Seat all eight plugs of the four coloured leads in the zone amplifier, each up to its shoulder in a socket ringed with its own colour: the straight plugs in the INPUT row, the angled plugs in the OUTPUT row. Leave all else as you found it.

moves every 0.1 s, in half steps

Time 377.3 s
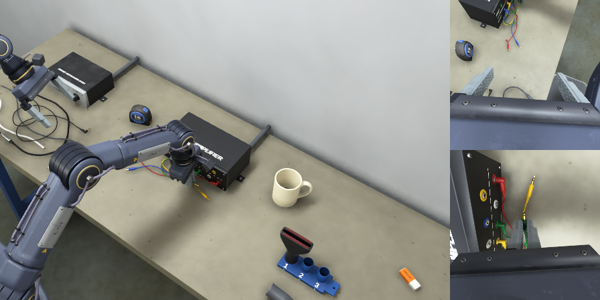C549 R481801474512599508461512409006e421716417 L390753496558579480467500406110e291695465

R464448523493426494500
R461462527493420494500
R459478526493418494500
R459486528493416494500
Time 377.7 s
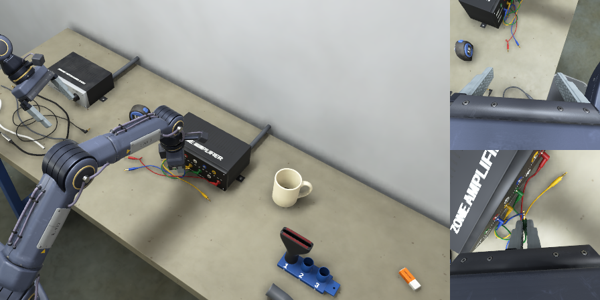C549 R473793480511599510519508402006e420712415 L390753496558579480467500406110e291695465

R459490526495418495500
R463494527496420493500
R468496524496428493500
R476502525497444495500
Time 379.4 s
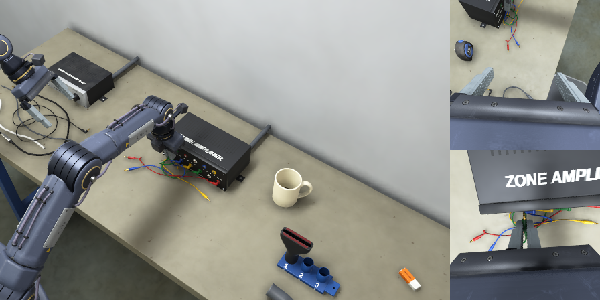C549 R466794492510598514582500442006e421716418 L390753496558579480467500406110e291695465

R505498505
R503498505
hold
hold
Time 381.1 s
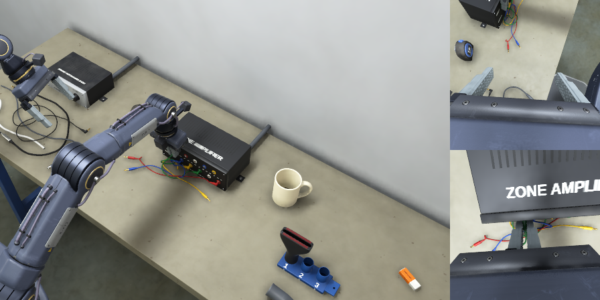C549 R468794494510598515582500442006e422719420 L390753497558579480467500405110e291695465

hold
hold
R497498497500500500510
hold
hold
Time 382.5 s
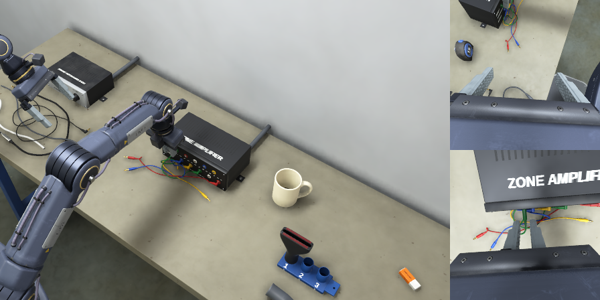C549 R465788491510598515581500442016e421714417 L390753496558579480467500406110e291695465

R484482477
R490490485
hold
hold
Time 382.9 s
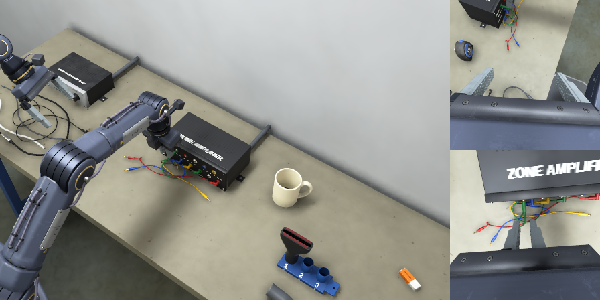C549 R464787489510598515581500442016e419711414 L390753496558579480467500406110e291695465

R506502493499512502500
R514504487501526502500
R525508476501546504500
R534508468502564507500
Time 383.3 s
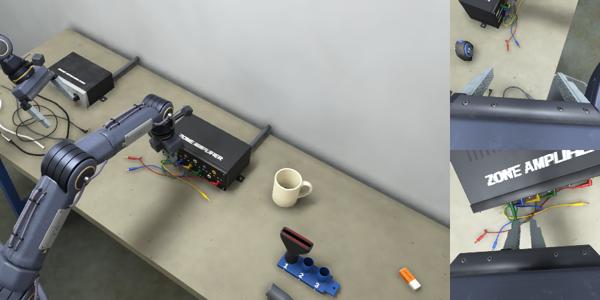C549 R468788485511599512564502423016e420711414 L390753496558579480467500406110e291695465

R539506465503574505500
R542502462503580505500
R542500462503580505500
R542500462503582503500
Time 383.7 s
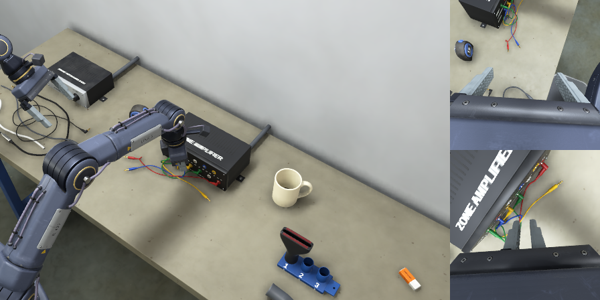C549 R477789477513599507509506401016e420712414 L390753496558579480467500405110e291695465

R542500462504580501500e498512514
R542498462504580501500
R539504463504578499500
R536518467504570499500
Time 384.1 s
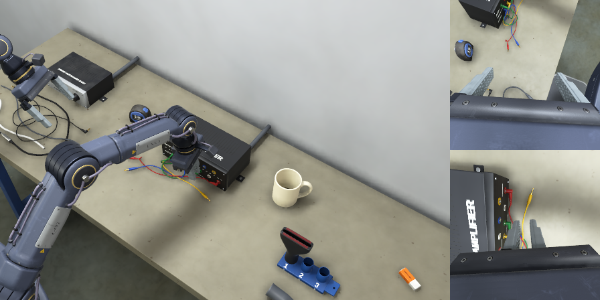C549 R486790470515599502452509413016e420715417 L390753496558579480467500406110e291695465

R531536471504560499500
R525550478502546499500
R514546485501530498500
R507532491502516499500
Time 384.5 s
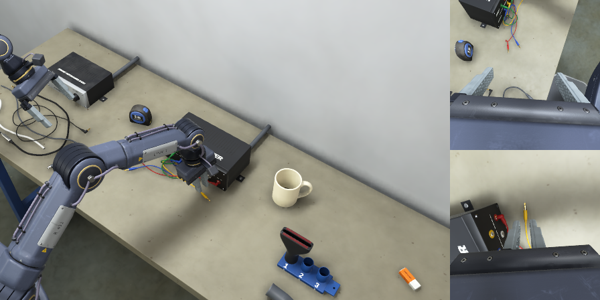C549 R491800466515599499428510431016e423719419 L390753496558579480467500405110e291695465

R502514494502506499500
hold
hold
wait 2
R501506498498500499500
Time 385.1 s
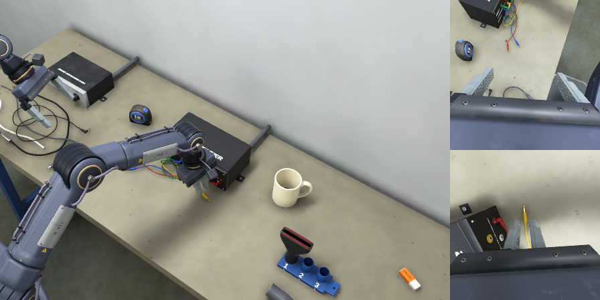C549 R491801466516599499427511432016e423719420 L390753496558579480467500406110e291695465

R501514498499502498500
R502520499499502498500
R502522499
R502522499
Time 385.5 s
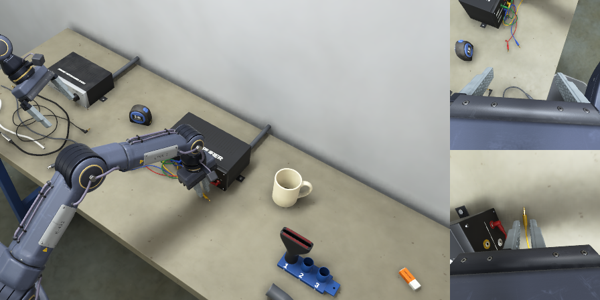C549 R492805466517599498427511433016e423721421 L390753496558579480467500406110e291695465

R501518498500502500500
R501512498
R501508498
hold
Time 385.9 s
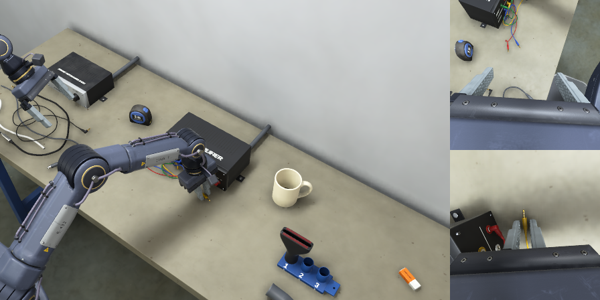C549 R492808466517599498426511434016e424723422 L389753496558579480467500406110e291695465

R498502499500500500484
hold
hold
hold
hold
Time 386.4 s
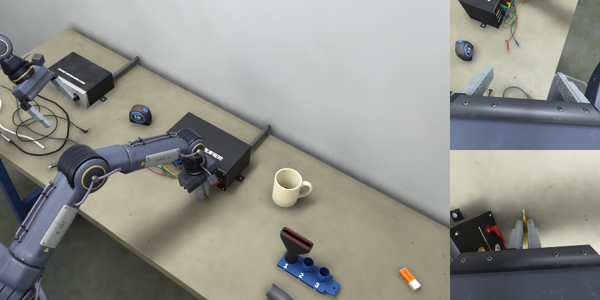C549 R492808466517599497426511434007e424723422 L390753496558579480467500406110e291695465

hold
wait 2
R500494500501498498500
R500484500500496500500
R501466498499484502500
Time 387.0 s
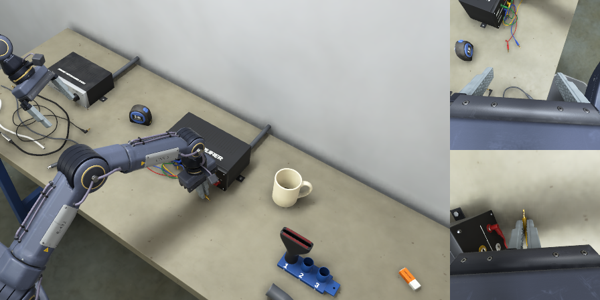C549 R492807466517599497427511432006e424723422 L390753496558579480467500406110e291695465

R501454498498466501500
R498450499495448503500
R498454501495434505500
R499462502495426503500
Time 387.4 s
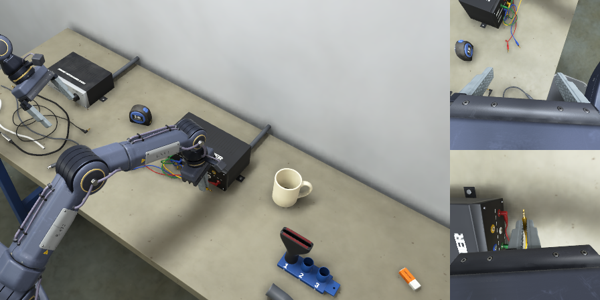C549 R492799466516599500450508414006e425719417 L390753496558579480467500406110e291695465

R502472501495424503500
R500482500496422501500
R500490500496424501500
R499494502496424499500
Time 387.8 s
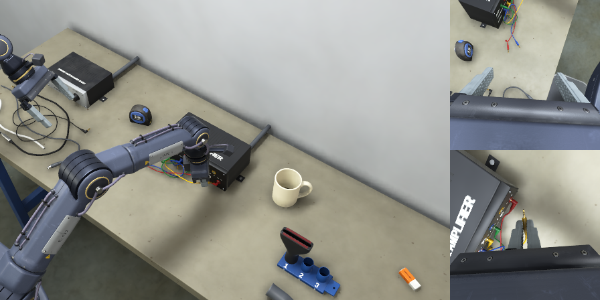C549 R492793467513599505513504401006e428717412 L390753496558579480467500406110e291695465

R501496502498422499500
R500494500499422498500
R500494500499424496500
R501498504499436496500
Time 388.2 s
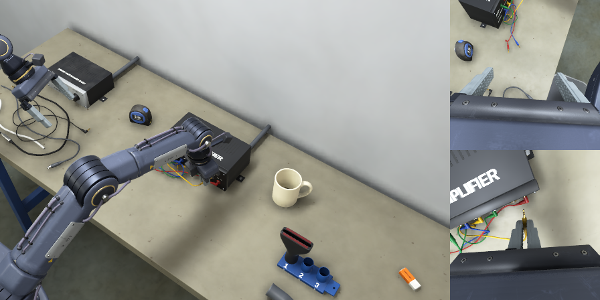C549 R493793467510599510564502423006e432717408 L390753496558579480467500406110e291695465

R502502507499450498500
R505504505499470498500
R503504505501488498500
hold
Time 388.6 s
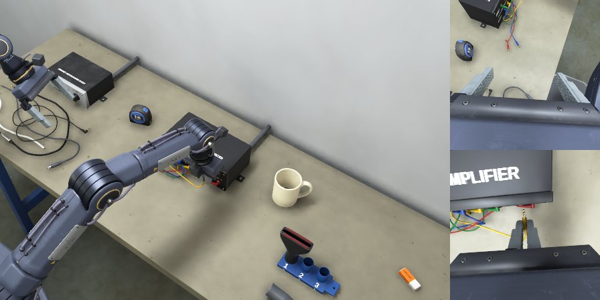C549 R494793469509599512581500442006e434719407 L390753496558579480467500405110e291695465

R500500500500500500500
R499498498
hold
hold
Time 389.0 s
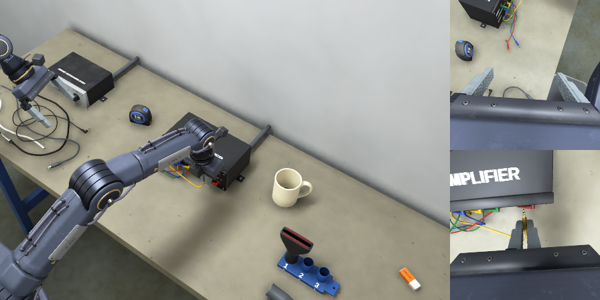C549 R494794469509599512581500442006e434719407 L390753496558579480467500406110e291695465

R501498502
R503496505499500502500
R504498507
R506498510
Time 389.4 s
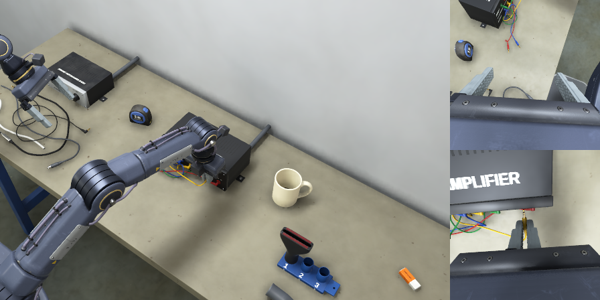C549 R495793470508599512581501442006e435721409 L390753496558579480467500405110e291695465

R506498508
R505498505
hold
R501498502501500498500
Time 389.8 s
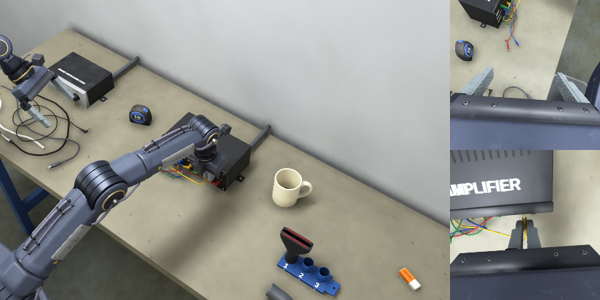C549 R495793471507599511581501442006e436723410 L389753496558579480467500406110e291695465

hold
hold
R503498503
R504498507
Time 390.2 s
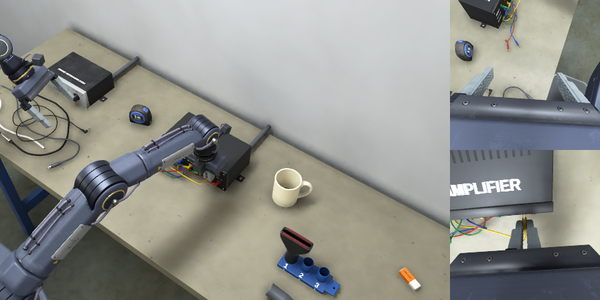C549 R496793471508599511581500442006e436723411 L390753496558579480467500406110e291695465

R507498510
R509498513
R509498513503500497500
R511498513
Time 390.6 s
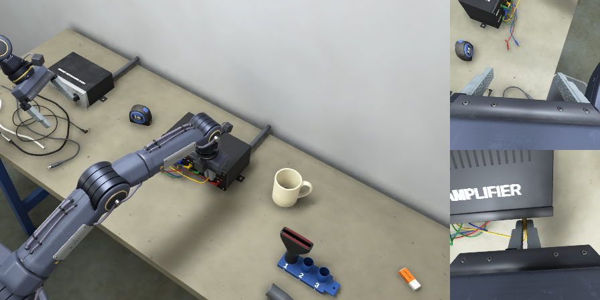C549 R497793473507599511581500442006e437726412 L389752496558579480467500406110e291695465

R507498510
hold
R503498505
R501498502
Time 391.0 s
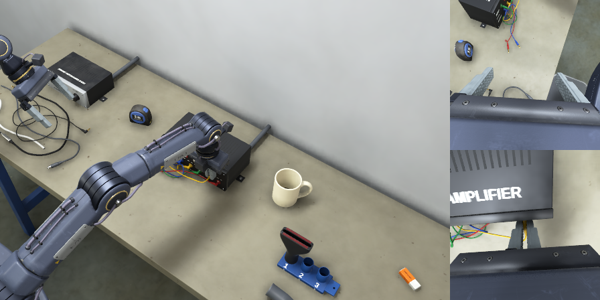C549 R497793473507599511581500442006e437727413 L390753496558579480467500406110e291695465

R499498498502500499500
R497498497
R497498497
hold
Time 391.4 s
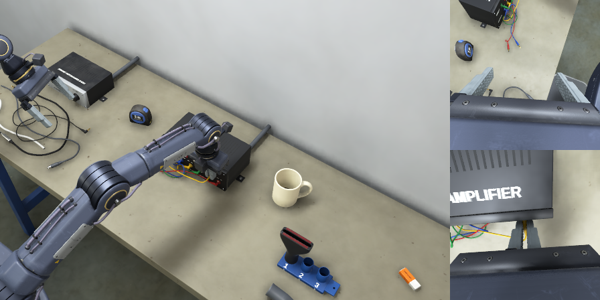C549 R497793473508599511581500442006e436725412 L390753496558579480467500405110e291695465

hold
R497498497500500500510
hold
hold
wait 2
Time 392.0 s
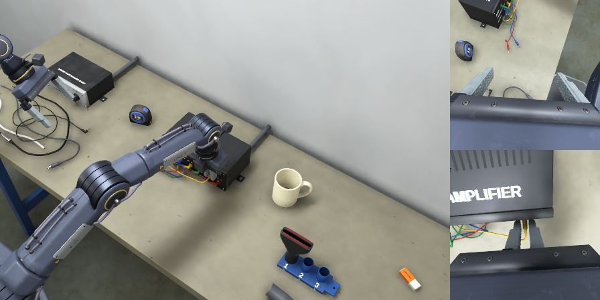C549 R497793473508599511581500442016e436725412 L390753496558579480467500406110e291695465

hold
R499494498
R497488497
R494478492
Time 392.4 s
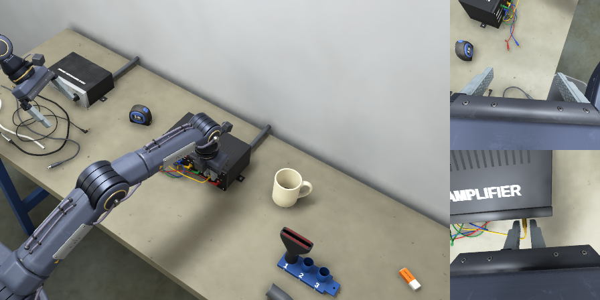C549 R497793473508599511581500442016e436724411 L390753496558579480467500406110e291695465

R488470484
R484472477
R482478474
R487486480
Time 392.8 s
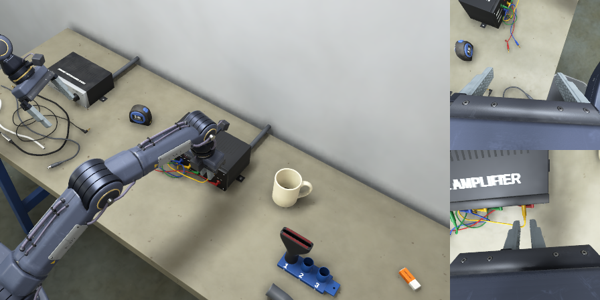C549 R494787469508599512581500442016e434718407 L390753496558579480467500406110e291695465

hold
R496498499
hold
hold
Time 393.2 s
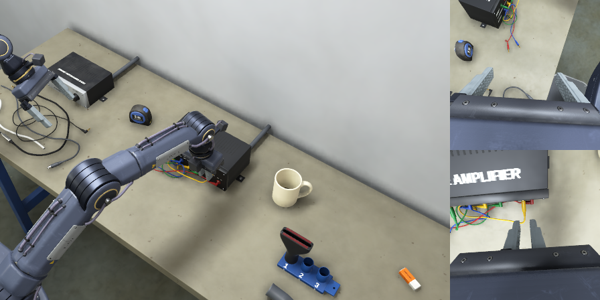C549 R493786468508599511581500442016e433717406 L390753496558579480467500406110e291695465

hold
R489500501498488499500
R478504506496472499500
R460506516494452500500
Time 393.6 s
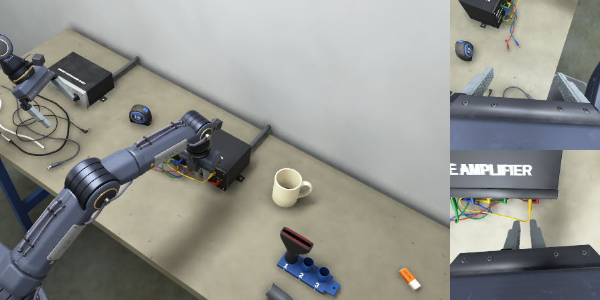C549 R490787469507599511589499455016e433716406 L390753496558579480467500406110e291695465

R447508520492434500500
R438506522492424500500
R433502525494418500500
R433500525493418502500
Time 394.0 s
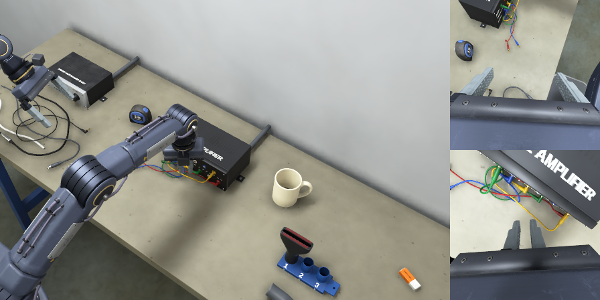C549 R476788475501600507599498511016e431715407 L390753496558579480467500406110e291695465

R433500525493418502500
R433500525495418505500
R430500526496416505500
R435500525498416506500
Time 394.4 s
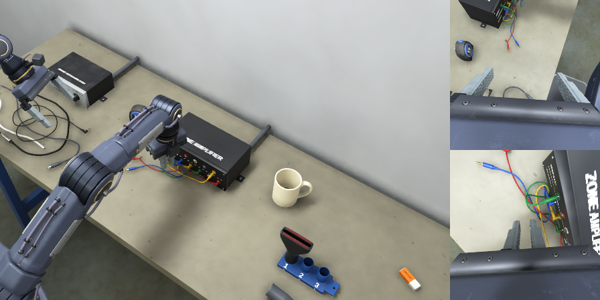C549 R462789480495600502574502567016e429716410 L390753496558579480467500406110e291695465

R433500525500416506500
R435498523502418507500
R433500525502418509500
R435508525502420509500
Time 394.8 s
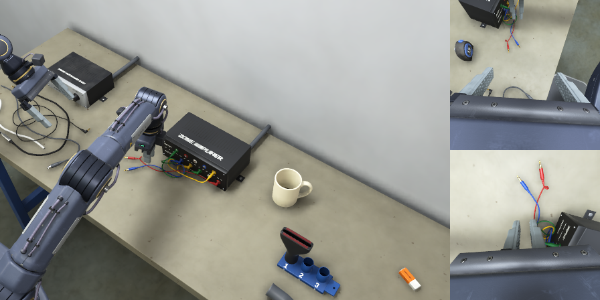C549 R448789486489599498521504598016e428718413 L390753496558579480467500406110e291695465

R440520523504426509500
R451538518504438507500
R461550514504450507500
R471546508503464505500
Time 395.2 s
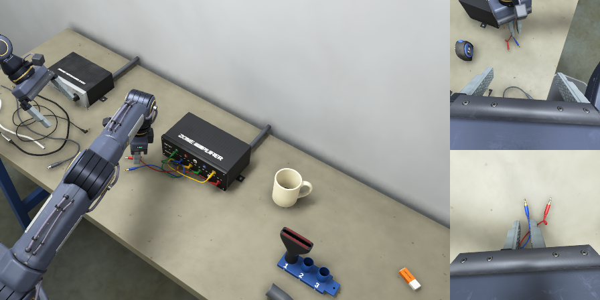C549 R438798490485599495477501597016e428723418 L390753496558579480467500405110e291695465

R482532505503480503500
R491516502502492501500
R498504499502498501500
hold
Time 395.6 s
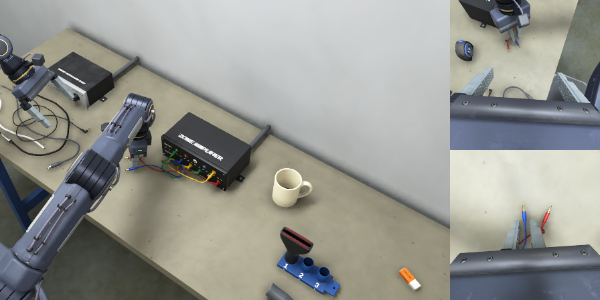C549 R436801491485599495471500596016e429724419 L389753496558579480467500406110e291695465

hold
R497504497
R495512495501500498500
R493518494
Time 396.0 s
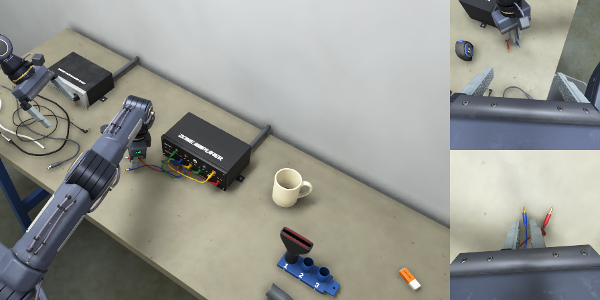C549 R436803490485599496471500596016e429724419 L389753496558579480467500406110e291695465

R493522496501500498500
R495522496
R497518497
R499514498
